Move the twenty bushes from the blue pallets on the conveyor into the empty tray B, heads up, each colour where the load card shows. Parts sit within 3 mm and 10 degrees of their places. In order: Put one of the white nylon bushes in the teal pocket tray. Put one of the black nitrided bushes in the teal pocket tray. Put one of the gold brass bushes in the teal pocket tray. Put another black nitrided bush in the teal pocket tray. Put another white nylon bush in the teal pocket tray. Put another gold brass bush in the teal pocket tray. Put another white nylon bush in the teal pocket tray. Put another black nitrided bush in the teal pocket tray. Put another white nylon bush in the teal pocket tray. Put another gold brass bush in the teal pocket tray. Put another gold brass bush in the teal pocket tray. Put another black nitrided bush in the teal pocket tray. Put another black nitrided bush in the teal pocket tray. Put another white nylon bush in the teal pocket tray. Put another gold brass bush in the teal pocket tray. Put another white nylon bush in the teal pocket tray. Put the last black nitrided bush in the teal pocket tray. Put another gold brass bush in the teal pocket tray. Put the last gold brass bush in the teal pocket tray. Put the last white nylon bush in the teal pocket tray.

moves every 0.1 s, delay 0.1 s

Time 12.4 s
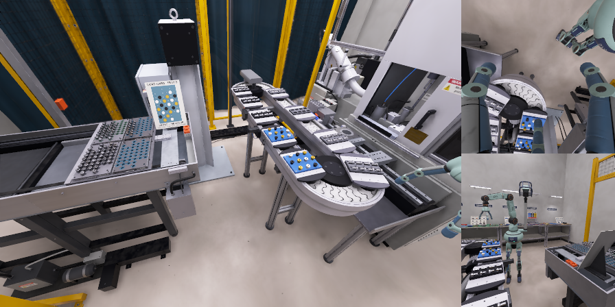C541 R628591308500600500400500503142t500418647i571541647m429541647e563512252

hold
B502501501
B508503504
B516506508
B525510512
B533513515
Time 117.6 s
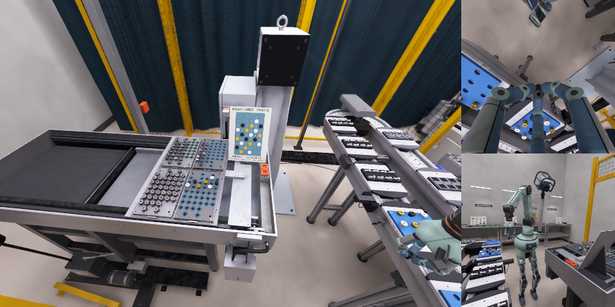C542 R623631296501600499484501599013t500487645i513507645m487507645e568513257

R456501533501492501500
R455502534501491501500
R454502532500491501500
R453502531500491501500
R453502531501491501500
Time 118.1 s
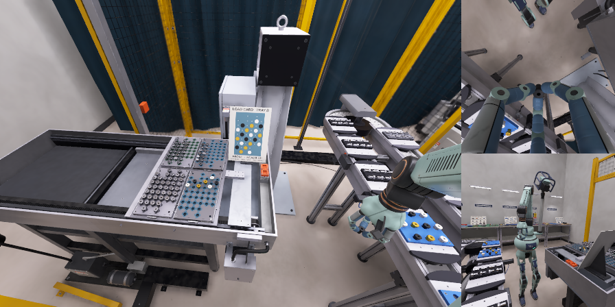C542 R599632313501600499469501595013t500487645i513507645m487507645e562513259

R453503530501491501500
R453503528501491502500
R453503527500491502500
R451503527500491501500
R451504526501491501500
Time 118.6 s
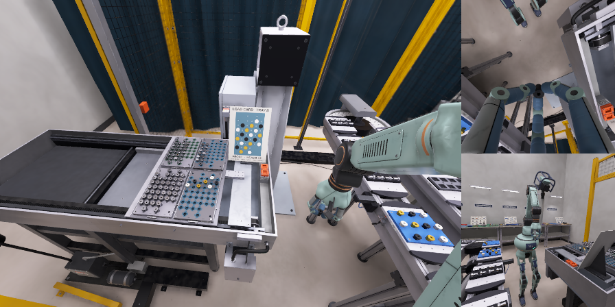C541 R575633328501600499454501589013t500487645i513507645m487507645e558514265

R451504525501490501500
R449504524500490501500
R450504523500491501500
R449504523501491501500t500517491i475489484m525488484
R448504522501491501500
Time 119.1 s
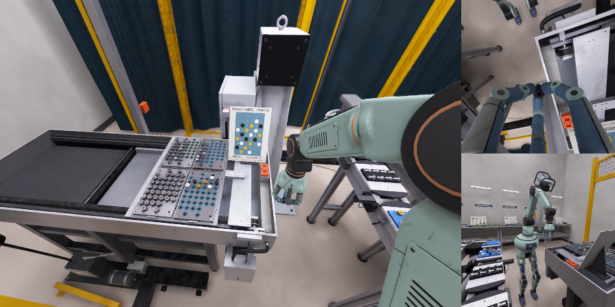C542 R548635341501600499439501580013t500487645i513507645m487507645e551518274

R448505520500492501500
R448505519500492501500
R448505518500492501500t500516491i476489484m524488484
R448505517500492501500t500515492i477489485m523489485
R447505517501493501500
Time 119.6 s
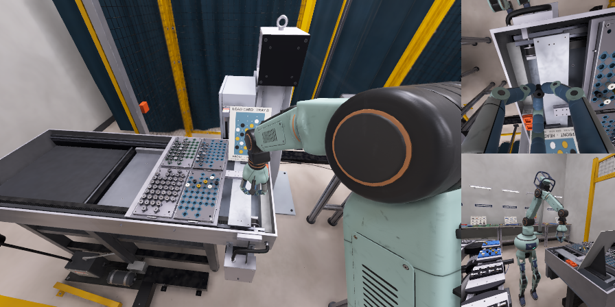C542 R520637352501600499428501569013t500487645i513508645m487508645e540525284

R447505516501493501500t500514492i478490486m523489486
R447505514500493501500
R446506513500493501500t500514493
R447506512501494501500
R447506511501495501500
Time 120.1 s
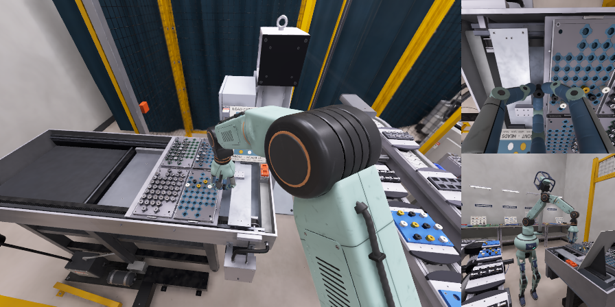C542 R491640360501600499419501559013t500487645i513508645m487508645e525536293

R448507510500495501500i479490487m522490487
R451508509500496501500
R458508507501497501500t500513493i479491488m521490487
R466508505501497500500i480491488
R475509503t500512494m520491488
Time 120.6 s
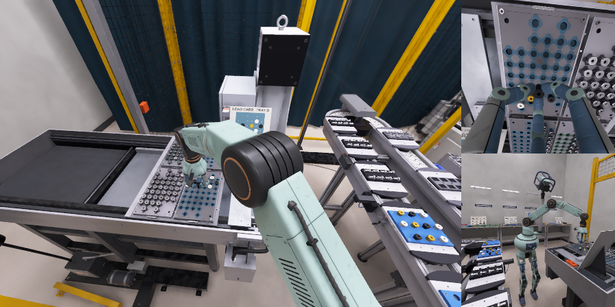C542 R464644365500600500414501552013t500487645i513508646m487508646e511551299

R485511502500499501500
R494508502i480491488
R498503501
hold
hold
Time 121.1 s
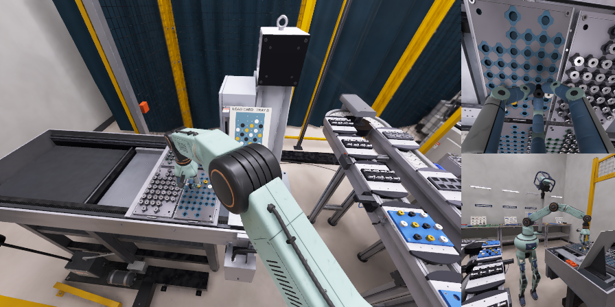C542 R456648367500600500413500550013t500487646i513508646m487508646e506558301

Rt500511494i481492489
R501503500
R501509499
R501513499
R500513500
R500511500
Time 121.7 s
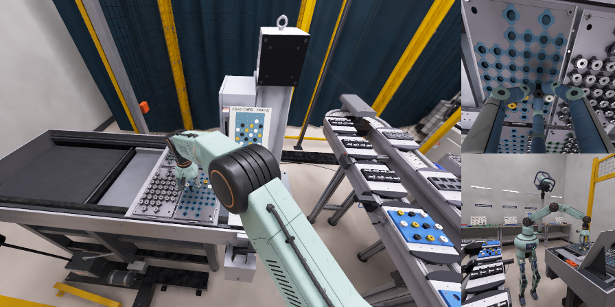C541 R457651366500600500413500550013t500487646i513508646m487508646e505558301

R500508500
R500505500
hold
hold
hold
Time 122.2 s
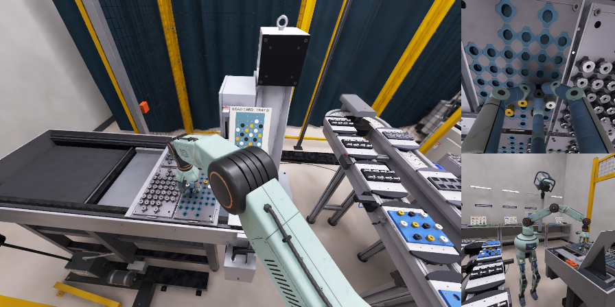C541 R457655366500600500413500550013t500487646i513508646m487508646e505560302

R500502500t500506497i490495495m511495495
R500503500t500499500i499500500m501500500
R500503500t500498500i502501500m498501500
R500501500t500496500i503502500m497502500
R500496500t500494500i505503500m495503500
R500492500t500494500i505503500m495503500
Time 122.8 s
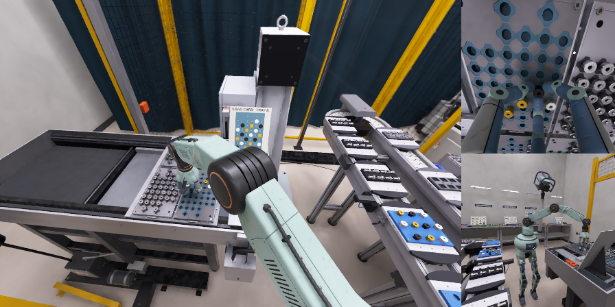C541 R457656366500600500413500550019t500484646i515509646m485509646e505561302

R501486500i503502500m497501500
R504482499
R515482496500501500500t500499501
R527486493500503500500
R538488491500504500500
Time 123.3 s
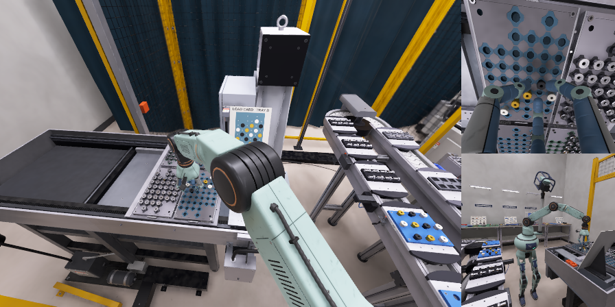C542 R460649366500600500414500551029t500478646i519512646m480511646e508555300

R545490489500505499500
R550491487499505499500
R552492486499506500500
R553492487500507500500
R554493487500508499500
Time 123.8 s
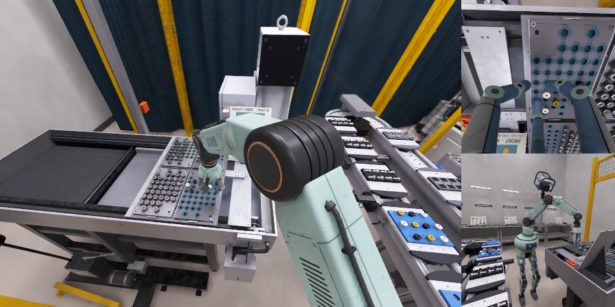C542 R484643359499600500419499558029t500477647i519512646m480511646e522538294

R554493486499508499500
R553493486499509499500
R554494487499509499500
R555494487499509499500
R553494487500509499500
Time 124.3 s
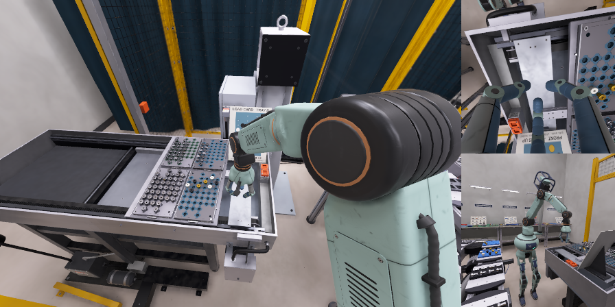C541 R514640352500600500429500571029t500477647i519512646m480511646e537526285

R553493487500510499500
R554493487500511500500
R554494487500511500500
R554494487499510499500
R554494487499510499500
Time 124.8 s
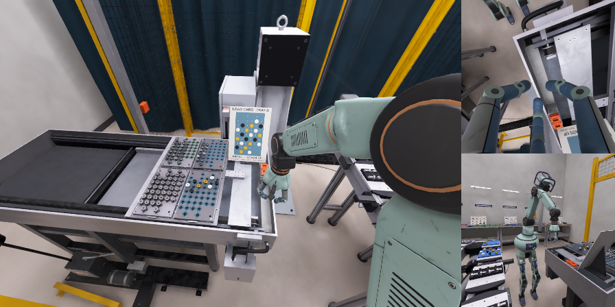C541 R543636344499600501444499583029t500477647i519512646m480511646e549519276

R553494487499511499500
R553494487500511499500
R554495487500511499500
R553495487499510499500
R553495487499510499500
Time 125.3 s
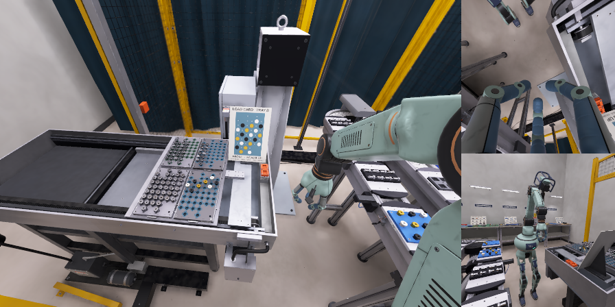C541 R572633336499600501462499593029t500477647i519512646m480511646e558516270

R553496488500511499500
R554496487500511499500
R555496487499510499500
R554497487499510499500
R555497488500510499500
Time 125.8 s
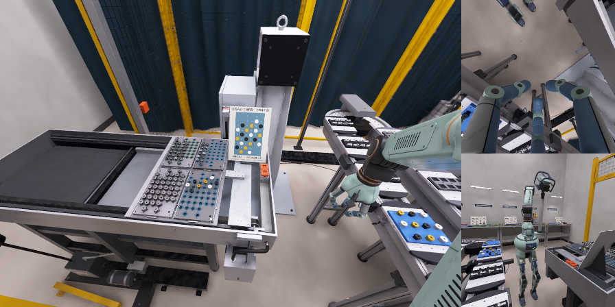C541 R602631329499600500481500598029t500477647i519512646m480511646e567517269

R554498487500510499500
R554498487500510499500
R554499487499509499500
R554500487499508499500
R555500487500508499500
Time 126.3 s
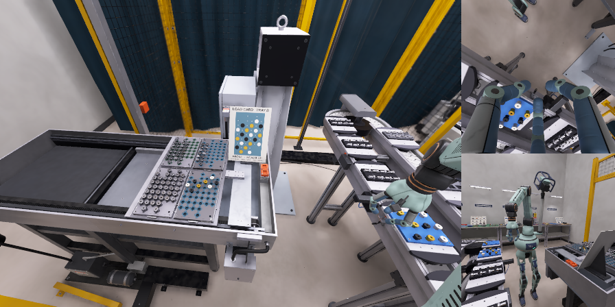C541 R631629321499600500499500600029t500477647i519512646m480511646e579521270

R555501487500508499500
R554503486500508499500
R553504487500507499500
R550505488500506499500
R546506489500505499500
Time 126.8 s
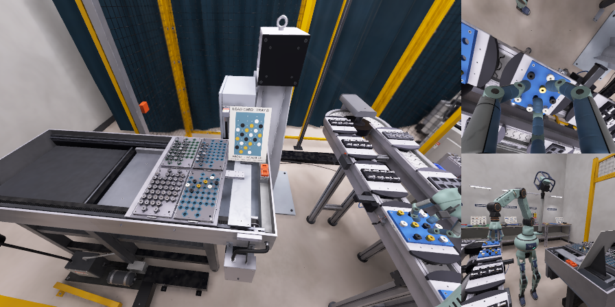C541 R663630313499600500515500599029t500477647i519512646m480511646e600531272

R537508491500503499500
R529509493500503499500
R519510495
R510510497
R504506499
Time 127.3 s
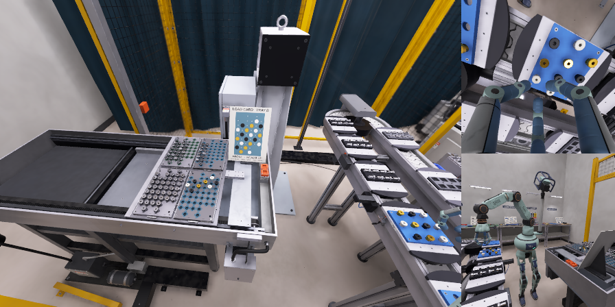C541 R679635309499600500521500598029t500477647i519512646m480511646e609538272

hold
hold
R498509500
R496517499
R496518499
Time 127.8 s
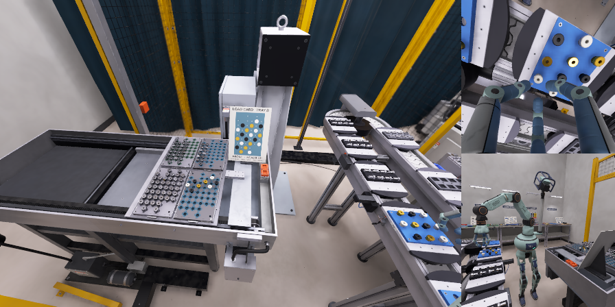C541 R680638308500600500521500598029t500477647i519512646m480511646e610540272

R497514499
R499510499
R500507500
R500504500
hold
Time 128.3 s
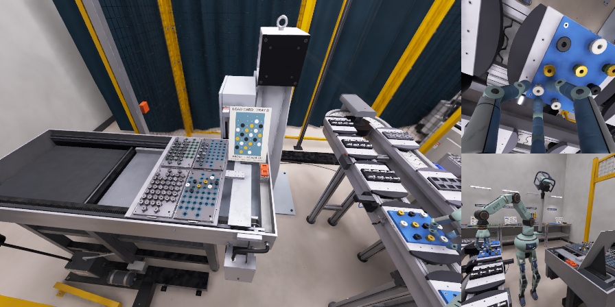C541 R679645308500600500521500598029t500477647i519512646m480511646e611541273

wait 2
Rt500505500i497498501m503498501
hold
Rt500506500i496497500m504498500
Rt500504500i495497500m505497500
Rt500504498i494496497m506497497
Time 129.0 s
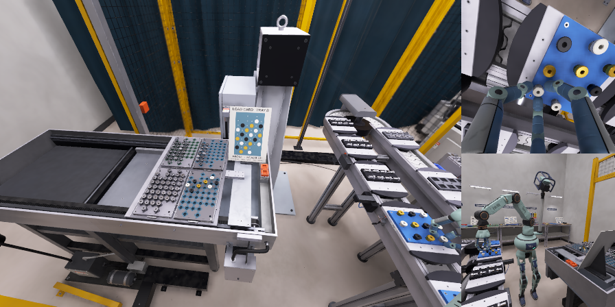C541 R679645308500600500521500598022t500482647i517510647m483509647e611541273

Rt500511494i485491492m515492492
Rt500518491i478487486m521488486
Rt500517491
R500498500t500517491i478488486m521488486
R500495500i479488486m520488487
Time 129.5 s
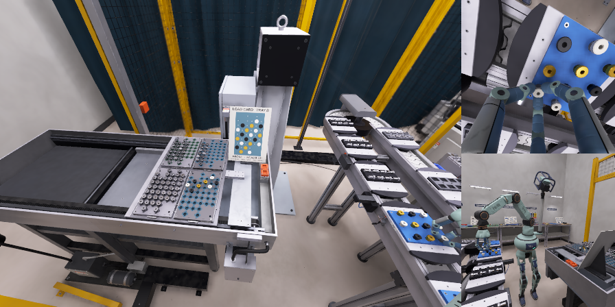C541 R679645308500600500521500598013t500486646i513507646m487507645e611541273

R500489500t500516492i480489487m520489488
R500483500t500515492m519489488
R494481502i481489488
R483481504500499500500t500514493m518489489
R470483508500497500500i482490489
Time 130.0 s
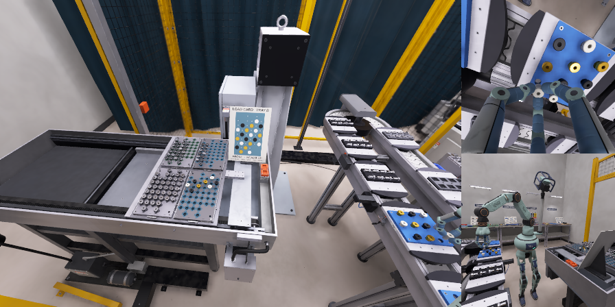C541 R678639308500600500521500598013t500487646i513507646m487507645e608538272

R460487511499496500500m517490490
R452491513499496500500t500514493i483490490
R448494514500495501500t500513493
R448496514500494501500
R447497515500493501500i484491490m516491491
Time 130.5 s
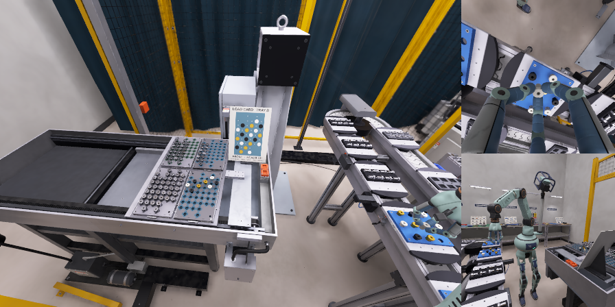C542 R656632314501600500513500599013t500486646i513507646m487507645e593527272

R446498515500493501500
R447499514500493501500t500512494
R447499514500492501500m515490491
R447500514500491501500
R446501515500491501500
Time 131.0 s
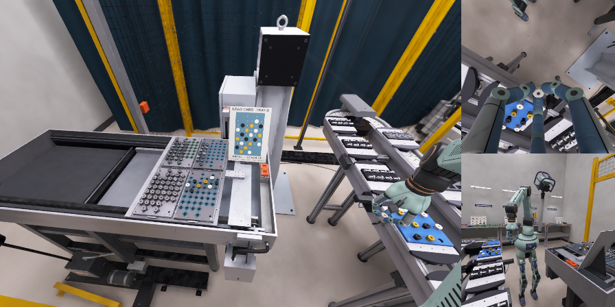C541 R626631322501600500500500600013t500486646i513507646m487507646e577520270

R446501515500491501500
R447501514500491501500
R447502514500491501500
R446502515500491501500
R448503515501491501500
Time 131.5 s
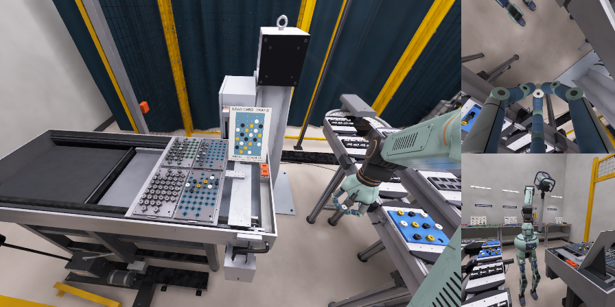C541 R597632330501600499482501598013t500486646i512507646m487507646e565517269

R447503515501491501500
R447503514500491501500
R446503515500490501500
R447504515500490501500
R447504515500491501500
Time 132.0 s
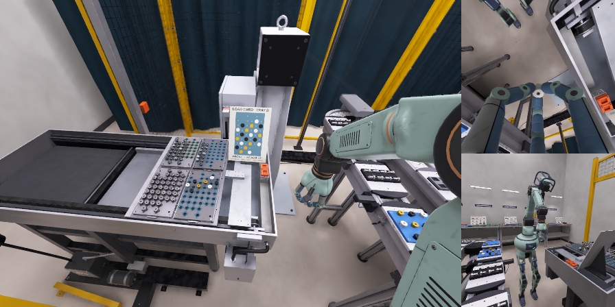C541 R565634339501600500464501593013t500486646i512507646m487507646e555517273

R446505515500491501500
R446504515501490501500
R447505515501490501500
R447505515500491501500
R447505515500492501500
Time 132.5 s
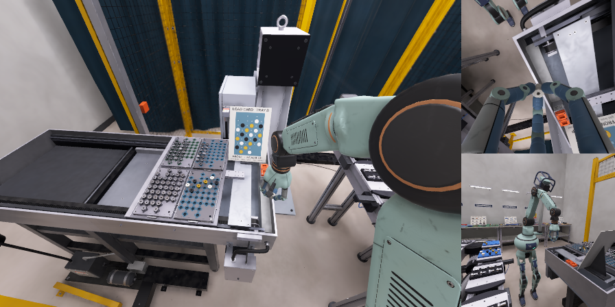C541 R538636346501600500449501586013t500486646i512507646m487507646e547520278

R446505515500492501500
R446505514500492501500i485491491m516492491
R447506514500492501500
R448506515501493501500
R447507515501493501500
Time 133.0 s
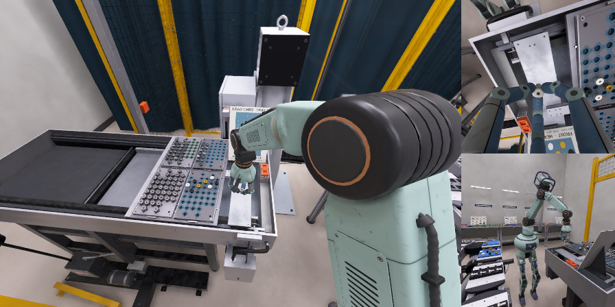C541 R509639354501600499436501577013t500486646i513507646m487507646e535528287

R447507514500494501500
R449508514500494501500
R453508513500495501500
R459509511501496501500
R467509508501497501500m515491491
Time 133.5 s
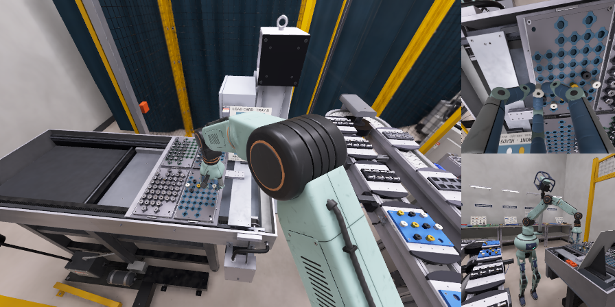C542 R481643362501600499428501569013t500486646i513507646m487507646e520541296

R476510506
R486511504
R494508502
R498504501500499500500
hold
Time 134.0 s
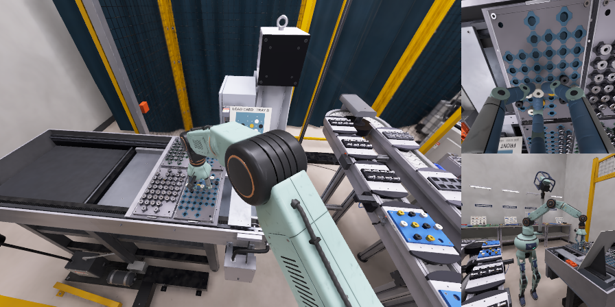C542 R470648365500600500426500567013t500486646i513507646m487507646e513549299

hold
hold
R501506500
R500512500
R500513500
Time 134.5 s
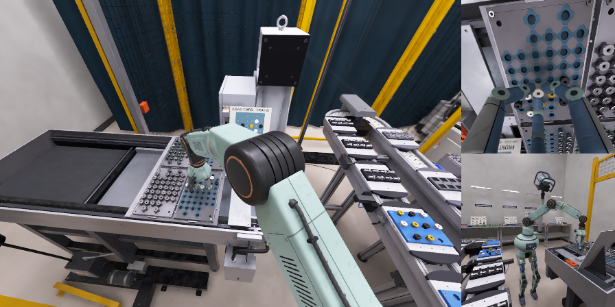C541 R470651365500600500426501567013t500486646i513507646m487507646e512551300

R500511500
R500509500
R500507500
hold
hold
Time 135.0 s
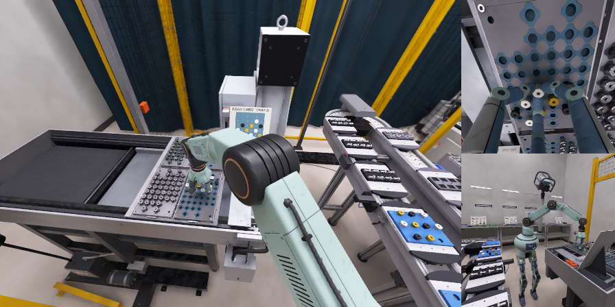C541 R470655365500600500426501567013t500486646i513507646m487507646e512552301

hold
R500502500t500507497i492495496m508495496
R500504500t500499500i499500500m501500500
R500504500t500498500i502501500m498501500
Rt500496500i503502500m497502500
R500497500t500494500i505503500m494503500
